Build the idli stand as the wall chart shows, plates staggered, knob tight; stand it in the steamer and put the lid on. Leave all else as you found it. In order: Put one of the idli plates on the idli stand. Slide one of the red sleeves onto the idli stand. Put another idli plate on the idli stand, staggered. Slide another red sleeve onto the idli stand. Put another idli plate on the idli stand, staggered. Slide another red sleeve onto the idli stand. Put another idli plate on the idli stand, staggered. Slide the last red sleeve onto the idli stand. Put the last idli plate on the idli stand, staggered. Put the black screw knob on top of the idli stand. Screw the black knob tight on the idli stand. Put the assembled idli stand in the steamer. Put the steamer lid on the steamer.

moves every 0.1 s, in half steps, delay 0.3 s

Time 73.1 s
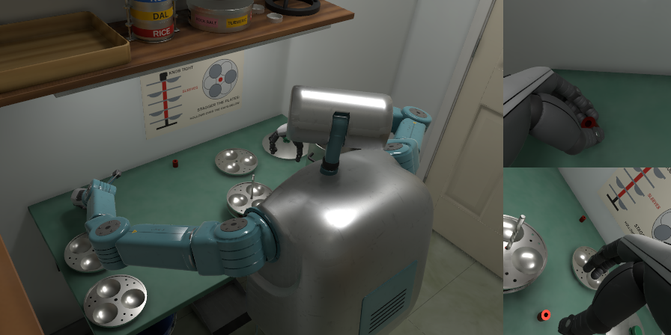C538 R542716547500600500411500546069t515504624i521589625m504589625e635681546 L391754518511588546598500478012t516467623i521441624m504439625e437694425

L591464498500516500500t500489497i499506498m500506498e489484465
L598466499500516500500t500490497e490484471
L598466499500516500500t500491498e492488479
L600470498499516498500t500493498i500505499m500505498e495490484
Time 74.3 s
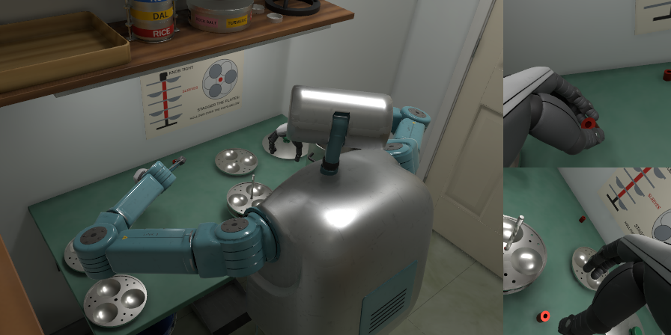C538 R541716547500600500411500546069t515504624i521589625m504589625e634681546 L448731517523588541586500449013t515468624i521442625m504439625e434688416

L597466500500516500500
L599466500500516500500t500499500
L601466499499516498500e514488557
L601468499499516498500i501500500e519486561
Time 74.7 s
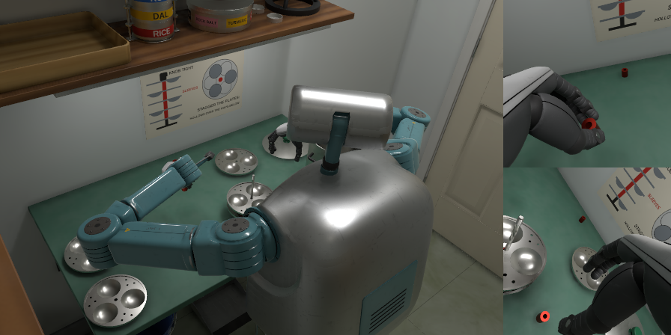C538 R541716547500600500411500546069t515504624i521589625m504589625e634681546 L469724517528588538580500440014t515469625i521441625m504439626e435687424

L598468501500516500500e524488565
L598470506500516500500e530490568
L593476518500516500500e537490573
L587484535500516500500e545492574
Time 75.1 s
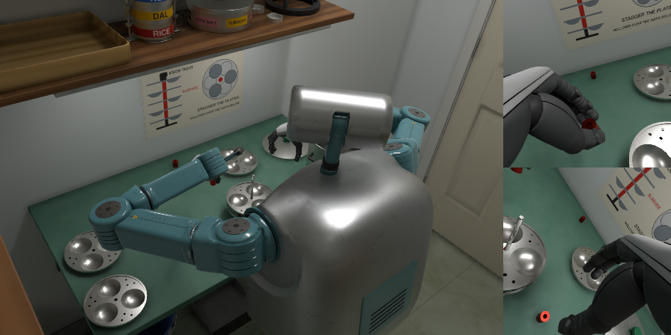C538 R541715547500600500411500546069t515504624i521589625m504589625e634681546 L491717516533588534572500431014t515469625i521442625m504439626e439684437

L572494541499514498500e542496561
L550498536499510498500
L528500521502506499500
L511500507
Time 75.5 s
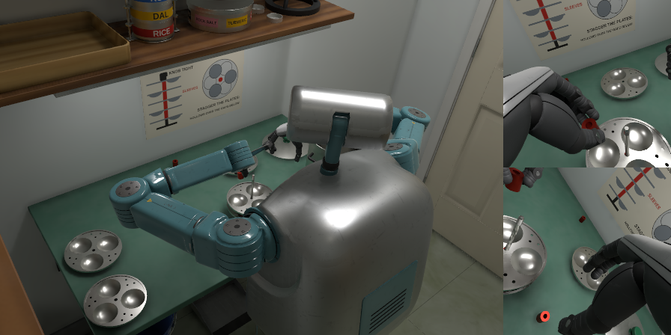C538 R541716547500600500411500546069t515504624i521589625m504589625e634681546 L511712521536588530563500423014t515469625i521442625m504439626e448683452

hold
L498500501
hold
L500500500498500504500
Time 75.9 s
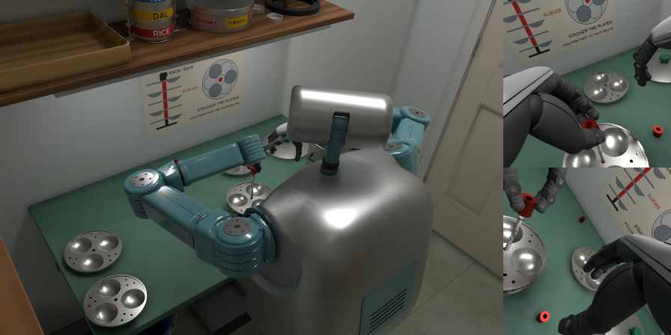C538 R541716547500600500411500546069t515504624i521589625m504589625e634681546 L517712525538588529561500420014t515469625i521442625m504439626e451683455

L503500501494500513500
L505502501492500518500t501499500
L506506503492500518500
L504508502494500513500
L501510502
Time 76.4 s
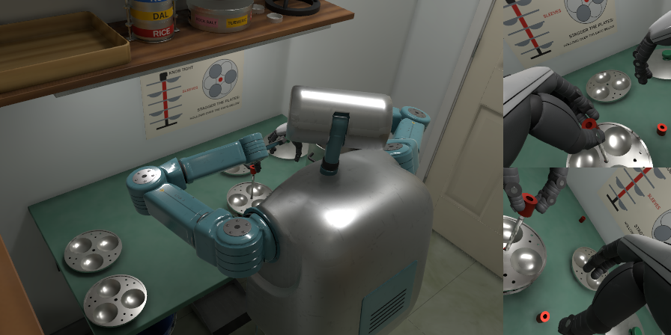C538 R541716547500600500411500546069t515504624i521589625m504589625e634681546 L517713525531592525560502420014t515469625i521442625m504439626e453680458

L500512500
L500512500
L500510500
L500508500
